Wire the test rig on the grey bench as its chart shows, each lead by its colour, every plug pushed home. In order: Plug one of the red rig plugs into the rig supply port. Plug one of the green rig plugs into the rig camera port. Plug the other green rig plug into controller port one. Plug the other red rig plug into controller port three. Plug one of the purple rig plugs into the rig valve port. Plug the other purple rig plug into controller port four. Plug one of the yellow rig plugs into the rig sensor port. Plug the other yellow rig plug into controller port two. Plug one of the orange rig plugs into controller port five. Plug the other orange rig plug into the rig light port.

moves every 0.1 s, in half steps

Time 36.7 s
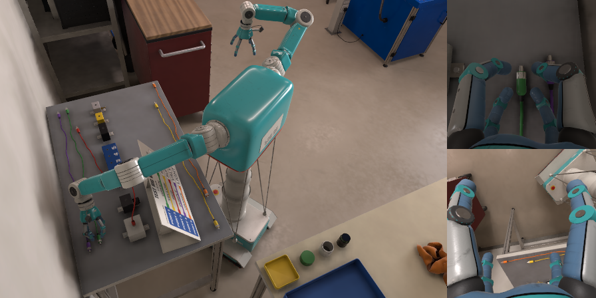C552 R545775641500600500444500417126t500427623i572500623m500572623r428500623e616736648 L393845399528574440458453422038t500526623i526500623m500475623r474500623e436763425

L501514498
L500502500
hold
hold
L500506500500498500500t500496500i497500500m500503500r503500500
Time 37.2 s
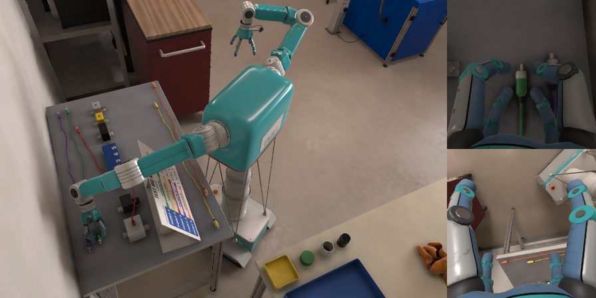C552 R545775641500600500444500417126t500427623i572500623m500572623r428500623e616736648 L393847399528575440458453422038t500525623i526500623m500475623r474500623e435764426

L500512500i496500500m500504500r504500500
L500510500t500495500r504500500
L500504500t500495500i496500500m500504500r504500500
L502502501t500495500i496500500m500504500r504500500
Lt500495500i496500500m500504500
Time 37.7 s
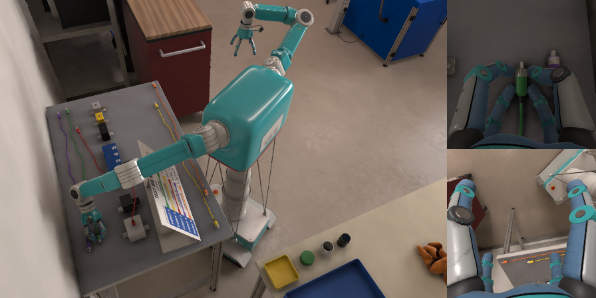C552 R545775641500600500444500417126t500427623i572500623m500572623r428500623e616736648 L393849399529575440459453422024t500518623i520500623m500480623r480500622e435766427

L501502498t500495500i496500500m500504500r504500500
Lt500495500i496500500m500501500r501500500
Lt500495500i496500500m500498500r498500500
Lt500495500i496500500r498500500
Lt500495500i496500500r498500501
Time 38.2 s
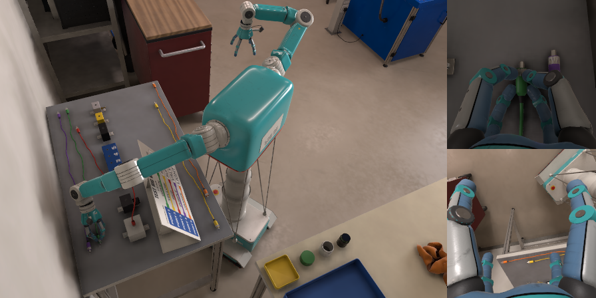C552 R545775641500600500444500417126t500427623i572500623m500572623r428500623e616736648 L393849399529575440459453422015t500510623i515500623m500482622r482500622e435766427

Lt500495500i496500500m500498501r498500501
Lt500495500i495500500
Lt500500499i495500500
Lt500501499i495500500
Li495500500
